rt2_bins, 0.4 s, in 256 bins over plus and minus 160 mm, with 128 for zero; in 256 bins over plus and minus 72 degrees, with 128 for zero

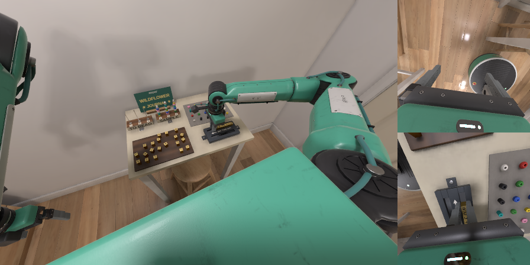R 476 -271 38, 0 -1 -100, 100 -7 0, 13. L 344 420 33, 0 0 -100, 0 -100 0, 110. Base. Head -24 53. Camera 122 -32 561, 54 -25 -80, -41 -91 0

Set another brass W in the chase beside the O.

0 128 126 126 128 129 128 255 128 128 128 128 128 128 0 128 128 128 128 128
